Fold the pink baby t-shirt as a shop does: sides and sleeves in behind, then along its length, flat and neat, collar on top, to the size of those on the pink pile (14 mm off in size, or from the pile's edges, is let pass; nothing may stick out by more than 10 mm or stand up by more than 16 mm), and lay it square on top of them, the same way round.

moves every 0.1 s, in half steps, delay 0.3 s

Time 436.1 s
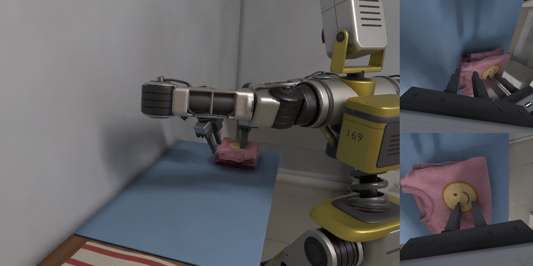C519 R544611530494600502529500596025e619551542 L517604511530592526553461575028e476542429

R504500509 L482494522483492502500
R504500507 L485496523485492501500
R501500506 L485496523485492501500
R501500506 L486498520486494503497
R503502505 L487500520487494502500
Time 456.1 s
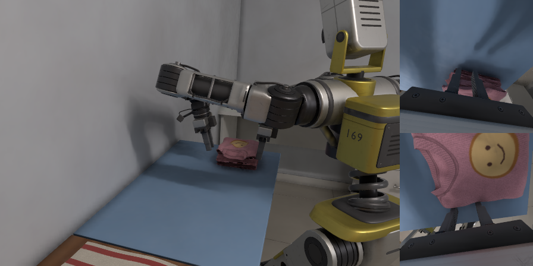C519 R558615513488599503525500597041e627552546 L512612524526596492528500596025e482536462

R521488494500498500500 L497486504
R518482496 L497486504501502502500
R512476496 L499488503
R506474499 L499490503
R502478499 L498494501500502500500
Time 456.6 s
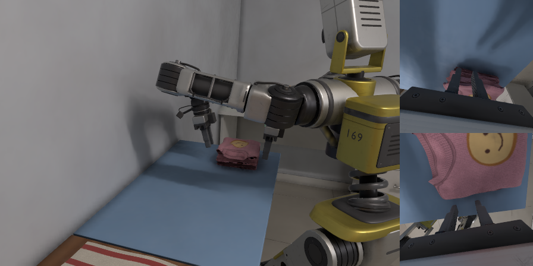C519 R563612512488599503523500597041e631550547 L511608525525596492530500595025e482535462

R502484499 L498496501
R500492500 L500498500
hold
hold
R500500500
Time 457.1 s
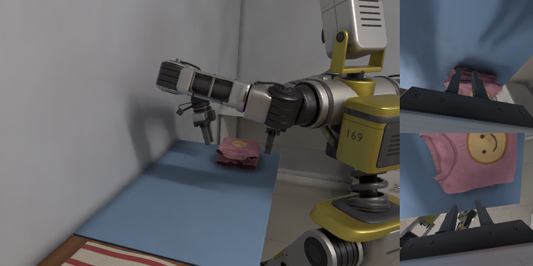C519 R564607511488599503523500597041e632548548 L511606526525597492531500595025e482534462

L500500500
R500496500 L500498500
R500492500 L502492499500500500503
R499486503 L504486498500498500500e502486499
R501482506499500503496 L505482497
R499478512 L508480498500498500500
R498480514501500502492 L512482496500498500500
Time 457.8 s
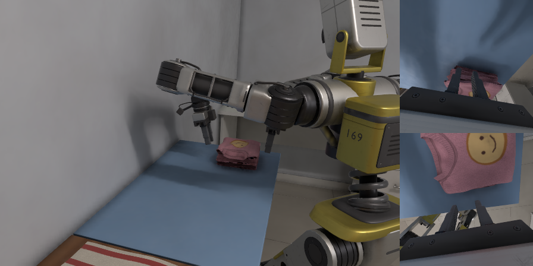C519 R564606511488599503523500597041e632547548 L511605525525597492531500595028e482533462

R494486519501500502500 L513486496501496502500
R491494527497500504496 L517492494499496503500
R486498536 L523496493500496504500
R482500545497500504496 L528498493502496504500
R476498550498500505500 L529498490502496504500
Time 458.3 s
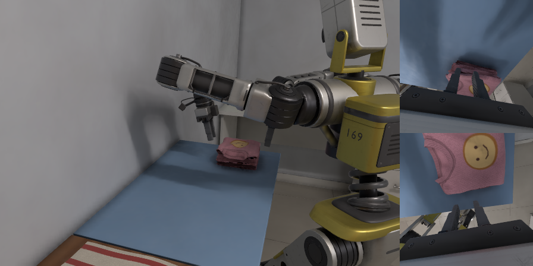C519 R563602515486599503524500597029e635545548 L514601524524597493528500596028e482531461

R474498555497500504500 L530498489502496504503
R475500553497500504500 L529498490500496504500
R476500547499500503497 L525498492
R482500536499500503500 L520500495501498502500
R488500521 L514500497
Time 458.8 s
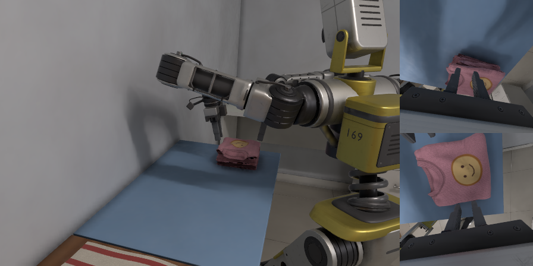C519 R558601528483599500523504597025e636547549 L521600522520598495525500597031e483529461

R495500512
L502500499
hold
hold
R500502500 L500502500
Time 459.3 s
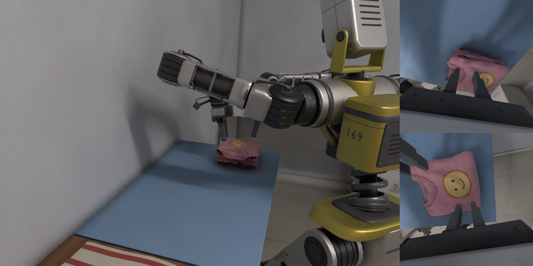C519 R554601535481598499523505597022e635547549 L525600521519598495524500597031e483528461

R500506500 L497506499
R503510501501500497500 L495510498501500502500
R503514501 L492514497
R503516501501500497500 L494518496499500503500
R503520501501500497500 L495522498500500504500
R500522500 L497526499
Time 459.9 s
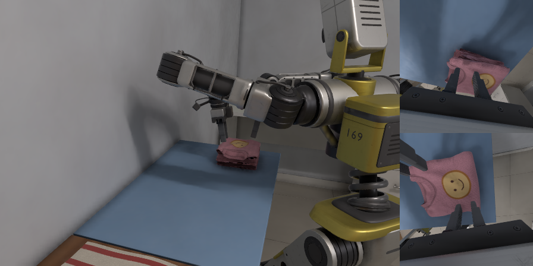C519 R555603535482598500523504597022e635548549 L524602521518598496524500597031e483529461

R500524500501500497500 L499526498501500502500
R500524500 L500526500501500502500
R500522500501500497500 L503526501501500502497e505498511
R500520500 L504524500501500502500e505498511
R500518500502500499500 L502520499e500506504
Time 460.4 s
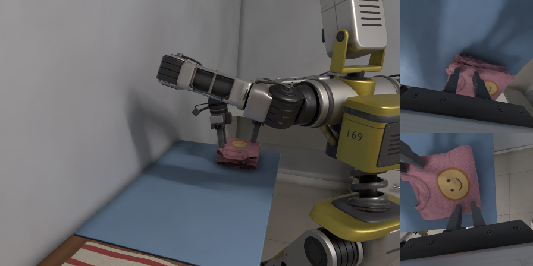C519 R555608535485599501523503597022e634550548 L523608520516599496524500597031e483531462

R500514500 L502516499
R500510500 L502512499
R500508500499500498500 L501512497498500501500
hold
R500502500500500500500 L501510497500500500503
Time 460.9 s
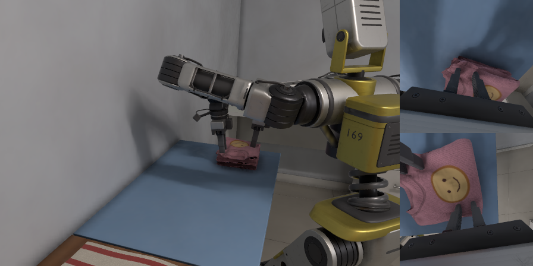C519 R555612535485599502523502597022e633552548 L524612520515599497524499597028e483531464

R502496499
R502486499502500504500 L501508497
R503478501503500505500 L501504497497500499500
R503470501503500505500 L501496497496500497500
R504468498504500507503 L501486497498500496500
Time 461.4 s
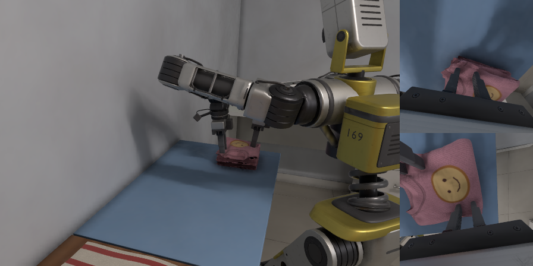C519 R555612535485599502524501597022e634551548 L524612520514599497524499597030e483531464

R507468492504500507500 L500478500500500496497
R513472487502500508500 L500474500500500496500
R518476478501500506500 L499474503497500495500
R521480470501500506504 L500476504497500495500
R523486466501500506500 L503478519500500496500
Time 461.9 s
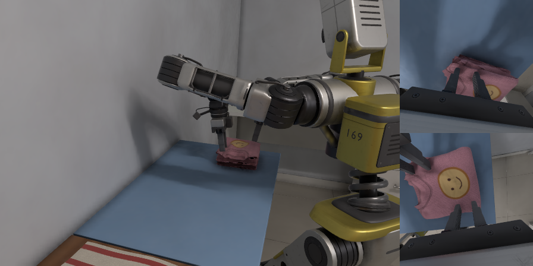C519 R556604534479598505524500597025e639548549 L524609520516599496524500597028e483531462

R523490466501500506500 L506482535501500497500
R518494473 L510490548499500498497
R512498483 L514494556500500500496
R505500493500500500500 L516502559500500504500
L518506558502500508500e537492557
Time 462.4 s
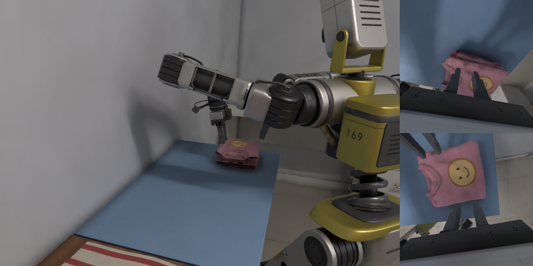C519 R562600526473596506523500597029e644546550 L525603525520598495524500597028e485530467

R500500500 L515512548503500510500
L511514537504500509500
L505518520504498507500
L503520510
L500522504502500504500
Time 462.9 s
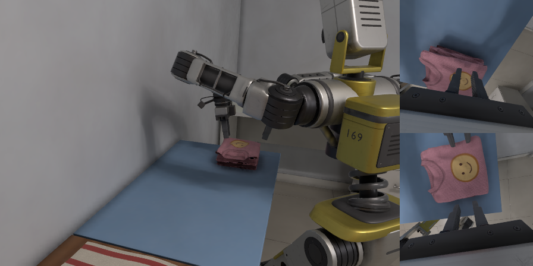C519 R563599525473596506524500597029e644546550 L529605539515599496524501597024e493529479

L501524502
L500524500502500504497
L500522500
L500516500499500503500
L500510500
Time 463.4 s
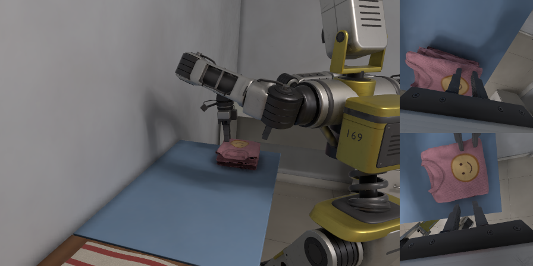C519 R563599525473596506524500597029e644546550 L530610541511599497523500597022e494531482

L500508500
hold
hold
hold
L500502500
L499496498499500498503
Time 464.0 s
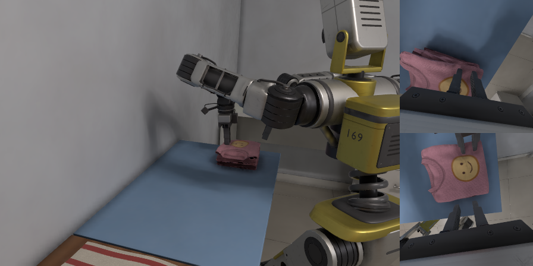C519 R563599524473596506524500597029e644546550 L530613542510600498523500597021e495532483

L499486498
L499476498500500496500
L500470500500500496500
L497468499500500496500
L492470497498500492500
L486474494496500488504
